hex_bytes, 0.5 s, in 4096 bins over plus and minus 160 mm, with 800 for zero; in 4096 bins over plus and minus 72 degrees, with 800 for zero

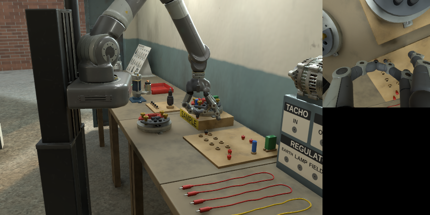R 169 452 1381, 1 100 0, 99 -1 -12, 0, tips 0 -11 158, 30 95 176, 0 8 160, -30 95 177. Base. Camera 1353, 0 29 96, 100 1 0

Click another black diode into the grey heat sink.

9652798038097FC74CFFF800800800800800800800800800800800800800800800
